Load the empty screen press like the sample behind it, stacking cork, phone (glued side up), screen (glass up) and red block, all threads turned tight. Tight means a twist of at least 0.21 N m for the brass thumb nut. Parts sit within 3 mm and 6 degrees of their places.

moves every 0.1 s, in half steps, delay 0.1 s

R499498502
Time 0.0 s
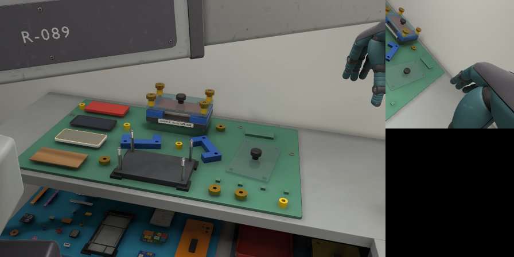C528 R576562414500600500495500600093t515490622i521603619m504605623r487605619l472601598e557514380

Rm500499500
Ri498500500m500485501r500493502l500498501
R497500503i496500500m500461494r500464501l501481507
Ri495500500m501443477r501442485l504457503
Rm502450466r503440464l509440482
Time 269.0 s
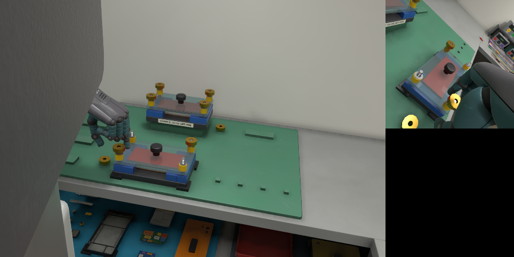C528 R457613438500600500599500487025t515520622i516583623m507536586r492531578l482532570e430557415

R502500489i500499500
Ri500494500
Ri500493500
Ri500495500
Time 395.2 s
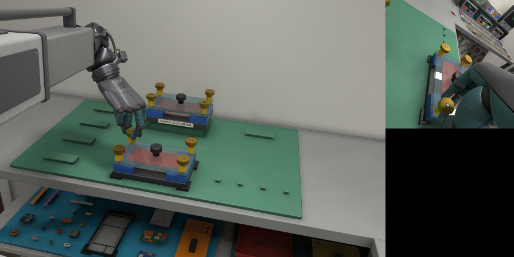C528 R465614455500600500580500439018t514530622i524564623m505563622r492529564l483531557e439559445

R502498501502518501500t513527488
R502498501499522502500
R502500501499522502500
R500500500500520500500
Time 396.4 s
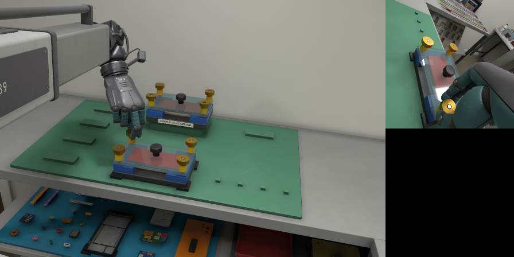C528 R465614456500600500552500415017t518531622i524561622m506566623r492529564l483531557e446559453

hold
Rt504525490i498488497m499483493
hold
hold
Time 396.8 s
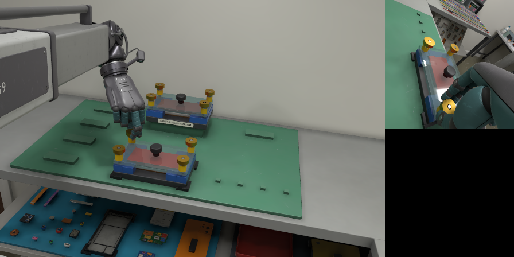C528 R465614456500600501555500416017t518531622i524561623m506565623r492529564l483531557e445559452

R498500499t502514495i499494498m499491496
Rt501502500i499500500m500499500r500500499l501500500
Rt501500500i500501500m500501500r500499500l500500499
Rt501500500i500502500r499500500l499500500
Rt501500499m500501500r500501500l500500501
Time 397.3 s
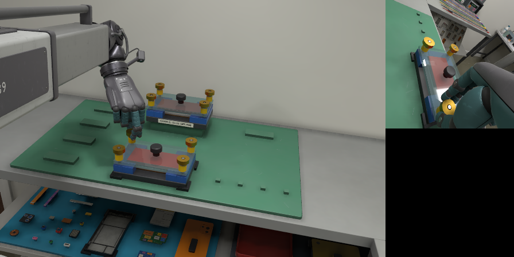C528 R465614456500600501555500416020t517529623i524562623m506566623r492529564l483531556e445559452

R501498498500498500500i500501500m500501500r500501500l500500501
R517480496500484500500t500496500i500504500m500505500
R535462493500468500500t499492500i499510500m500508500r500500503l500501504
R558460484500446500500t498489499i500512500m500510500l500500508
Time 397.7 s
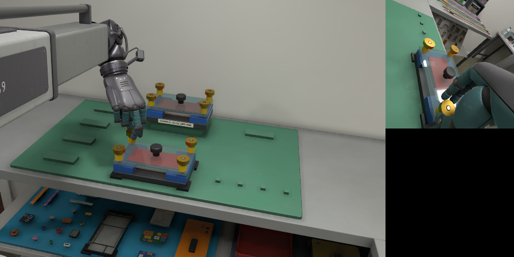C528 R466613455500600501558501419025t518526622i524564623m506569623r492529565l483531557e446558451

R575470480500428500500t498492499i500509500r499501509l500501510
R585480478498418499500t498497500m500503500l500500506
R586490479500418497500i500502500m500499500r499502506
R579498481501424498500r500501503l500501502
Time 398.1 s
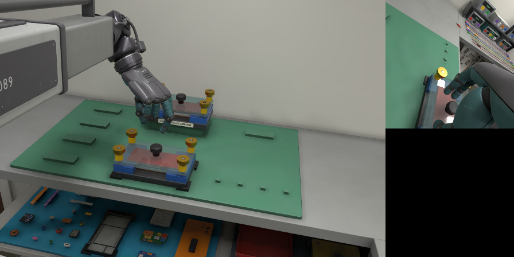C528 R481606452499600500589501455045t516517622i524576623m506578623r492530573l482531566e452552436

R570504483501432498500t500501500r500501503l500501502
R559508487501444498500l500501504
R546512489501456498500
R532518493501470498500
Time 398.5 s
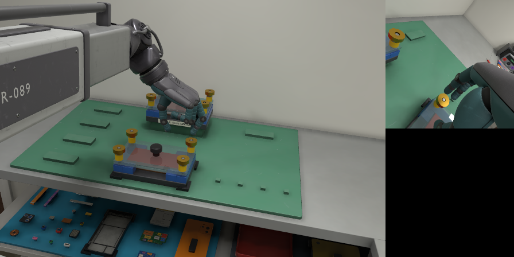C528 R494606448499600500600501499044t515517622i524577623m506577623r491531577l482532568e463552420

R518518497501482498500
R508512499
hold
hold
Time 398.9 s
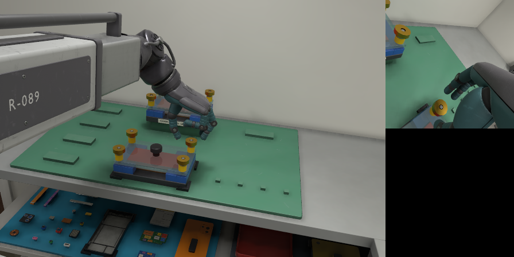C528 R500609447500600500598500518044t515518622i524577623m506577623r491531578l482532570e467555415

hold
R502512504500498500500t500503500i500497500m500496500
R503522505t500505500i500495500m500494500
R502524504
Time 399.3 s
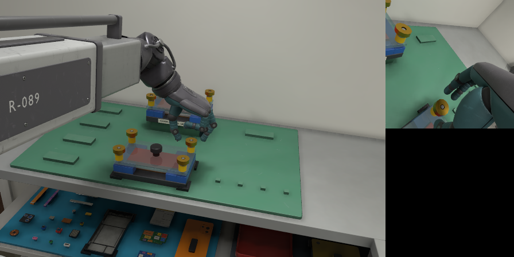C528 R501611447500600500598500519041t515519622i524575623m506575623r491531578l482532570e467555414

R500518503t500504500i500496500m500494500
R500510503t500504500i500496500m500494500
Rt500504500i500496500m500494500
Rt500504500i500496500m500494500
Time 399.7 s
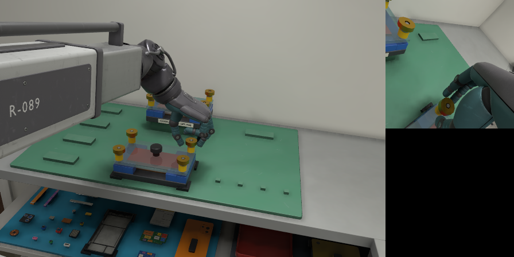C528 R501614448500600500598500519030t515524622i524570623m506568623r491531578l482532570e468559415

Rt500505500i500496500m500494500
Rt500505500i500496500m500499499
Rt499500500i500495500
Ri500495500
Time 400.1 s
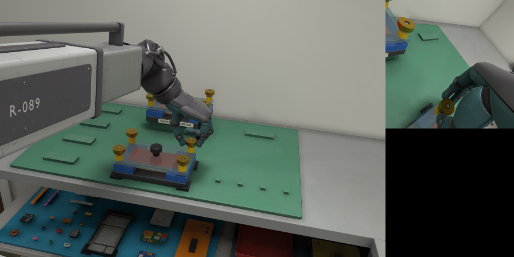C528 R501614448500600500598500519022t515528623i524565623m506565624r491531578l482532570e468559415

Rt500507498i499498500m500495499
Rt502518494i498494498m500490497r500499496l501499498
Rt502522492i498491497m500489496l501499496
Rr500499496l502499496
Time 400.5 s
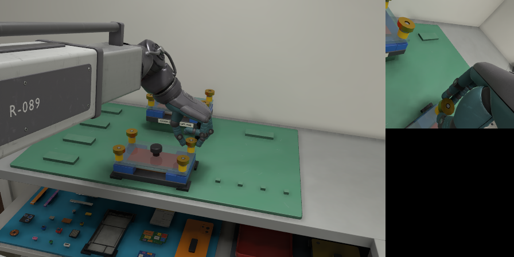C528 R501614448500600500598500519020t515529622i523564623m506564623r491531577l482532569e468559415

Rt502520493i499490498m499488496r500499496l502500496
R500500500500502500500t502521493i499490498r500499496l501500496
R500500500500514500500t502521492m499488495r500499496l501499496
R500500500500526500500t502522492i498489497r500499496l501499496
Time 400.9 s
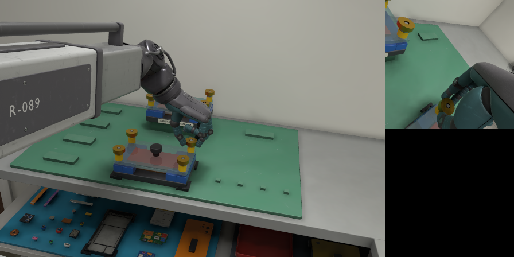C528 R501614448500600500598500517019t515529622i524564623m506564623r492530572l483531563e468559415

R500500500500532500500t502523491m500487494r500499496l501500496
R500500500499534502500t503524490i498489497m500486494r500499496
R500500500499534502500t505526489i498488497m500484493r500499496l500500498
R498500499500532500500m499483493r500500496l500500499
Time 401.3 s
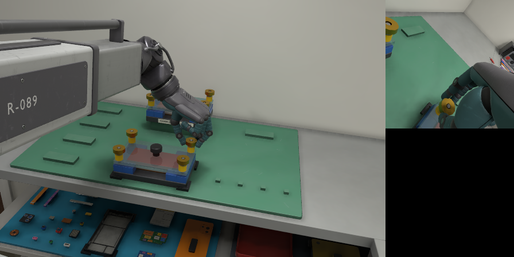C528 R501614448500600500600500494018t512530621i524562623m507565623r492528568l484531558e467559421

R500500497500528500500t508526490
R500500497499522502500t509526489m498482492r500500497
R500500497497516500500
R498500496497510500500
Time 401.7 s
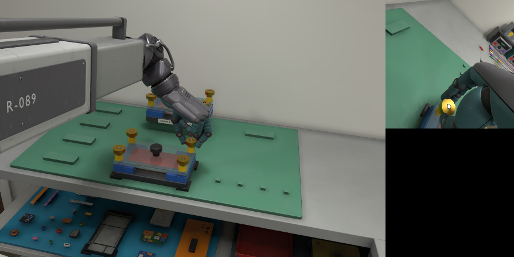C528 R501614448500600500597500477018t511530621i524561622m508565624r492528566l484531557e467559426

R498500496500508500500t511526489i498491497
R498500496500508500500
R498500496499508502500
R498500496499508502500t512526489m497480491r500501498
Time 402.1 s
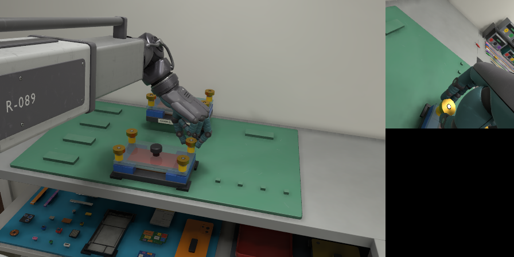C528 R501614448501600500596499472018t512531621i525561622m508566624r492528565l484531557e467559428

R498500496500508500500
R498500496500508500500
R500498497500508500500i497489497m500483492
R500498497499510502500
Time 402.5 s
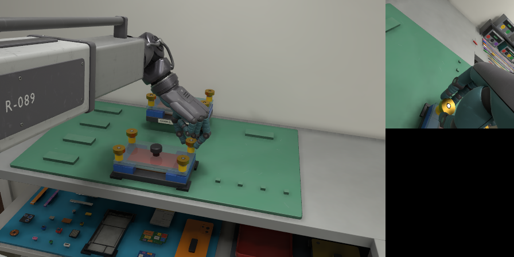C528 R501614448501600500595499468017t513531621i525562622m505564623r492529565l483531557e467559429

R500500497499508502500
R500500497500508500500t512526489i496488496
R500500497500514500500
R498500499500518500500
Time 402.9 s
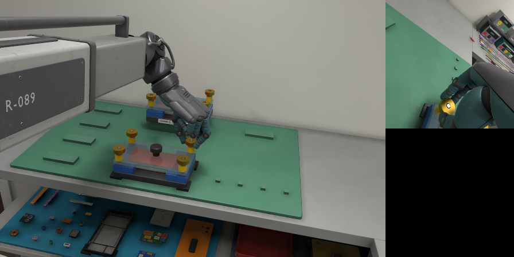C528 R501614448501600500593499463017t513531621i526562622m506564623r492529565l483531557e468559431

R500500497500516500500
R500500500500494500500
Rt513526489m499482492
hold
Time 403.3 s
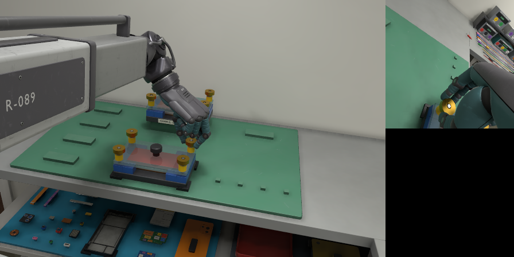C528 R501614448501600500592499461017t513531622i525562622m506565623r492529565l483531557e468559432

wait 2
Rt507514496i498494499m500491497
Rt499500500i501500500m501500500r500500501l500500501
Ri500501500m500501500r500500499l500500499
Rt500499500r500500499l501500500
Ri499501500m500500499r500500499l501500500
R497498500500498500500t501499500m500501500l500500501
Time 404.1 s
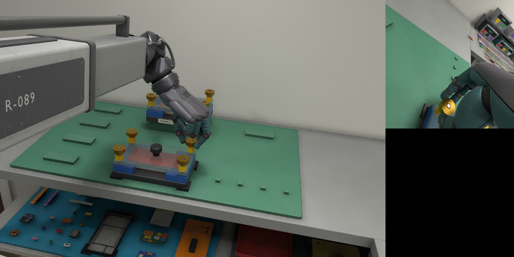C528 R501614448501600500592499461021t513529622i526564623m506567624r492529565l483531556e468559432

R489476501500490500500t501495500i500505500m500505500r500500501
R474452506500480500500t502492500i500510500m500508500r499501505l499500502
R446454511500456500500t501490500i498514500m500511499r499501505l499501507
R422472517500436500500i498510500m501506499r499502509l499501511
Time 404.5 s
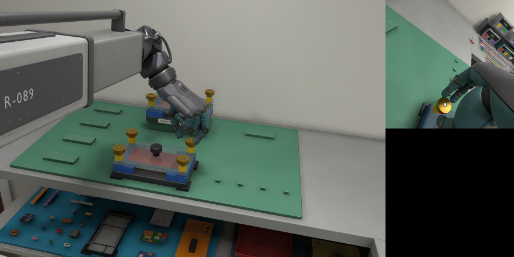C528 R498609448501600500595499468031t514524622i526570623m506572624r492529567l483531557e465555430

R409492520499426502500t500497500i499503500r499502508l500501510
R409504520499424502500i500498500m500499500r500501506
R418510519500430500500i500498500m500499500l500501503
R428512517502440501500r500500501l500501502
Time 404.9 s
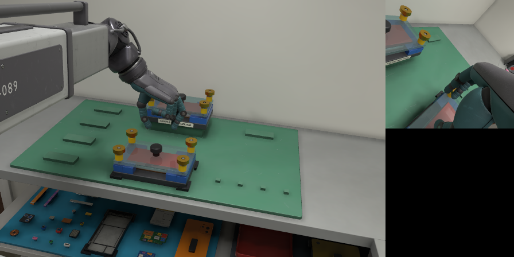C528 R480606452500600499598500518045t514518622i524578623m506578623r491531577l482531568e450552419

R441512513502450501500l500501502
R454512511502462501500
R469510508500474503500
R481510507500484503500
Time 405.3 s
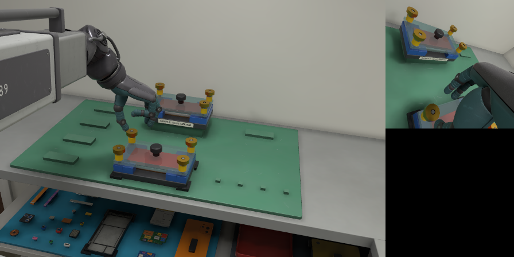C528 R467608455501600500585499553044t515518622i524577623m506577623r491531578l482532570e443554413

R492506503500492500500
hold
hold
hold
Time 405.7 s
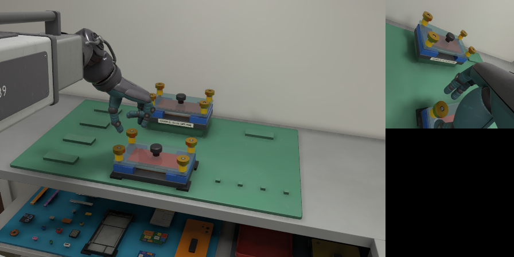C528 R465609455501600500580500559044t515518622i524577623m506577623r491531578l482532570e442555412

R502512501500496503500t500503500i500496500m500497500
R500522500500492503500t500505500i500495500m500495500
R500524500i500495500m500495500
R502518501t500504500i500495500m500495500
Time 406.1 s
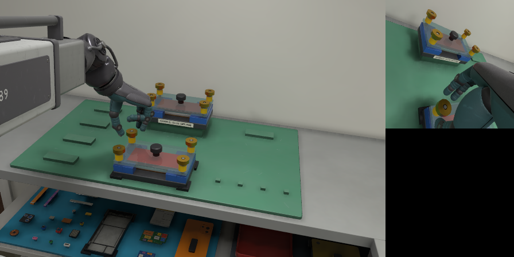C528 R464612455499600500578501562037t515521622i524573623m506574623r491531578l482532570e443556411

R502510501t500504500i500495500m500495500
Rt500504500i500495500m500495500
Rt500505500i500495500m500495500
Rt500505500i500495500m500495500
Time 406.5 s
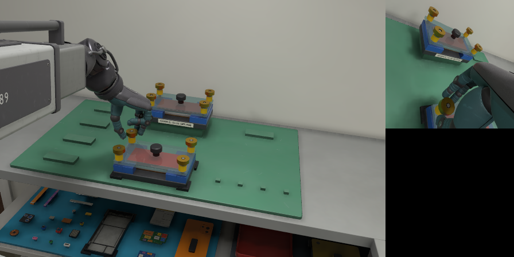C528 R465614455499600500578501562026t515526622i524567623m506568623r491531578l482532570e444558411

Rt500505500i500495500m500499500
Rt500505500i500499500m500501500
Rt501509497i499495499m500494498r500500498l501500500
Rt502517494i498490498m499489496r500499496l501499496
Rt502516494
Rt502518493i498489497m500489496r500499496l502499496
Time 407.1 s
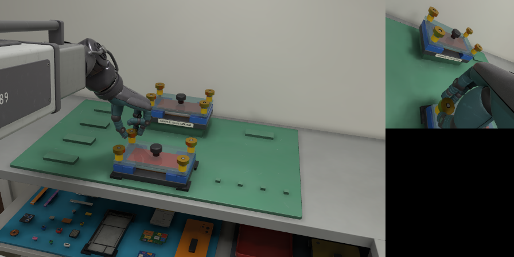C528 R464614455499600500578501562020t515530622i524565623m506566623r491531578l482532570e444558411

Rr500499496l502500496
Rr500499496l501500496
R500500500500502500500i498490498r500499496l501499496
R500500500500514500500r500499496l500499496
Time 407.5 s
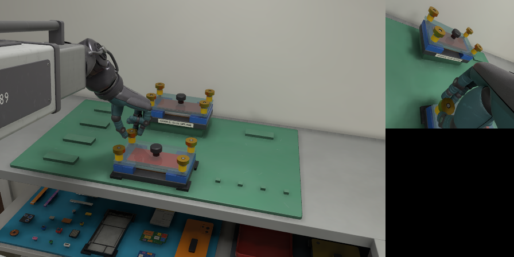C528 R465614455499600500578500562019t515530622i524564623m507565623r492530572l484531563e444558411

R502500501500526500500r500499496
R502500501500532500500m499489496r500499496l500500498
R500500500500534500500t504520492i498490497m499488495r500500496l500501498
R501500498498534499500t505523491i498489497m499486495r500500496
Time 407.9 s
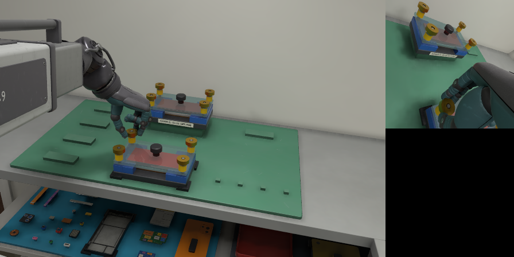C528 R465614456499600501587500549019t513530622i524563623m507566623r492528568l483530559e441559414

R501500498498532499500t507525489i498487496m499485493
R501498498499528502500m499485494r500500497
R501498498499524502500t509524490
R501498498500520500500t510524490
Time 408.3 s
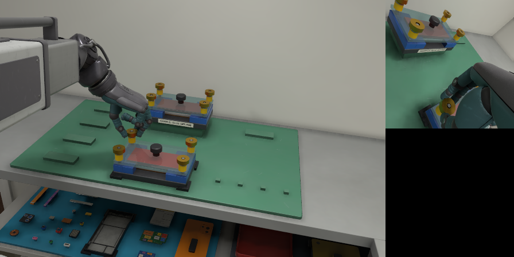C528 R464614456500600500596500529017t510532621i526562623m506565623r492528565l483531557e438559419

R501498498500518500500
R503498497500516500500t512524490i496488497
R503498497499512502500
R503498497497508500500t514524489m499485493
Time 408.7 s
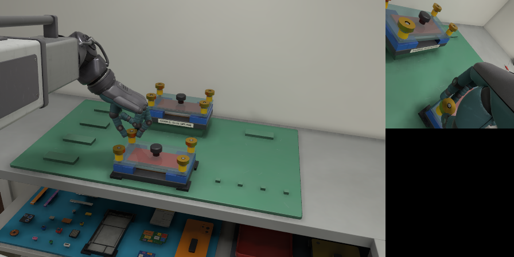C528 R464614456500600501598500518016t509532621i526561622m506565623r492528565l483531557e437559423

R501500498500508500500t515524489i495486495
R501498498500508500500
R502498501499508502500t514525489m500487495
R500498503499506502500
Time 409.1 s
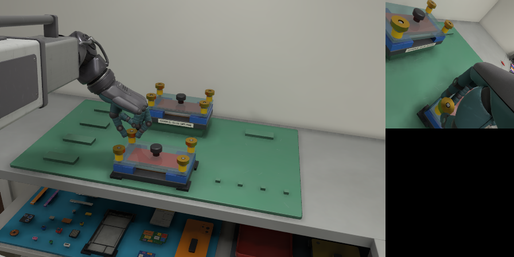C528 R465614455500600500599500511017t511532621i524564623m506563622r492528565l483531557e437559424

R500498503500508500500
R500498503500508500500
R500498503500508500500t515525489i497484496m499488495
R500500503500508500500
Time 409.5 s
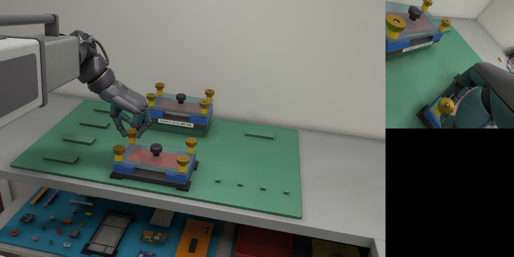C528 R465614455500600500600500507017t511531621i524564623m506564622r492528565l483531557e437559425

R500500503500508500500
R500500503500508500500
R500500503500508500500t516526488
R500500503500508500500
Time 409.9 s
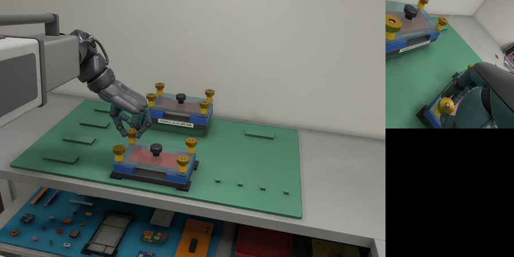C528 R465614455500600500600500503017t511531621i524564623m506564622r492528565l483531557e437559426

R499500504500508500500
R499500504499508502500
R500500506499508502500t517526488i496483495
R500500506502508501500
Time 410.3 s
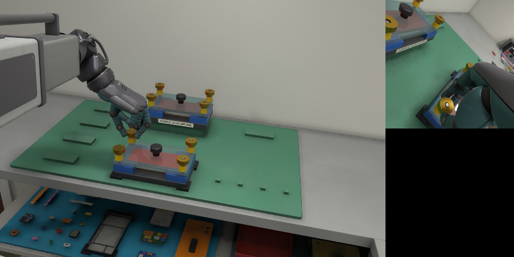C528 R465614455500600500600500498017t511532621i525564623m506563622r492528565l483531557e436559428

R500498506502508501500
R499500504500508500500
R502500501500500500500
hold
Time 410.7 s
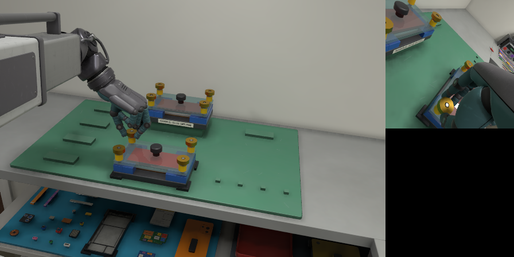C528 R465614455499600500600501494017t511531621i524564623m505563622r492528565l483531557e436559429

R500500503
Ri497481494m500492496
hold
Rt513522490i497484495m500493497
Rt506510497i498493499m500497499r500500499
R502502504t500499500i499500500m500501500r500500499
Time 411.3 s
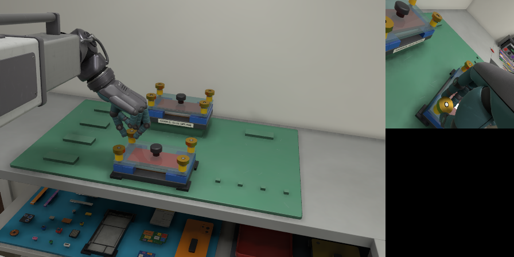C528 R465614455500600500600500495016t512531621i524565623m505561622r492528565l483531557e437559428

Ri500501500r499500500
R500500503t501499500r499500500
Ri500501500m500501500r500500499
Rt502498500i500503500m500502500r500500499
R496490489500492500500t503494500i500509500m500507500r500500502l500500502
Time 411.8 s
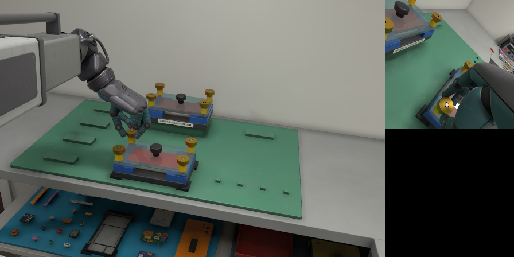C528 R465614455500600500600501494021t510529621i524567623m505563622r492528565l483531557e437559428

R493474471500484500500t504490500i499509499m501512500r500501505l500500504
R489470448500474500500t503490500i499508499m501514500r500501505l500500509
R485478434500466500500i500503500m501508501l500500505
R485490435500466500500t501498501i500501500m500502501r500501503l500501508
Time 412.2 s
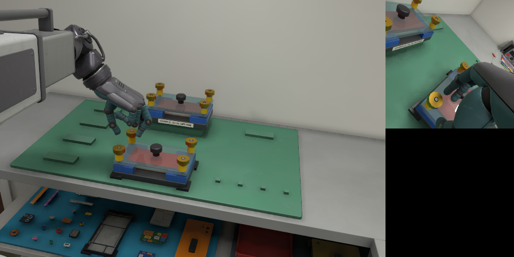C528 R463610449500600500600500505040t514520621i524576623m506575622r492529570l483531561e436555419

R487498444498472499500r500501503l500501506
R492502464498480499500m500499500r500501503l500501506
R494506479500488500500r499501503
R498506490r499501503
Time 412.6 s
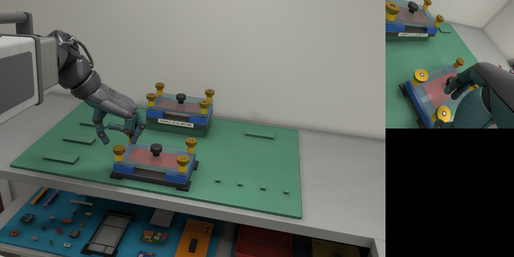C528 R460609437500600500597500526044t515518622i524577623m506577623r492531575l482532568e434554402

Rl500501502
Rr500500501
hold
Rt500502500i500499500m500499500
R502510501500498500500t500505500i500496500m500496500
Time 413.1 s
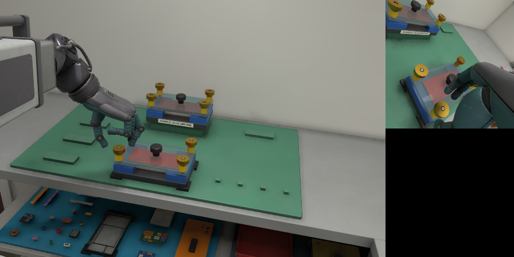C528 R460610436500600500596500528043t515518622i524577623m506577623r491532578l481532570e434554400

R503520500499496502500t500505500i500495500m500495500
R503522500t500505499i500495500m500495500
R502518501500498500500t500505499i500495500m500495500
R502512501t500504500i500495500m500495500
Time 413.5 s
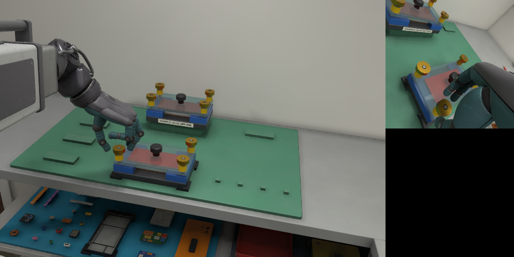C528 R460613435500600500595501530034t515523622i524572623m506572623r491531579l481532571e435557400

Rt500503500i500495500m500495500
Rt500503500i500495500m500495500
Rt500504500i500495500m500495500
Rt500504500i500495500m501500500
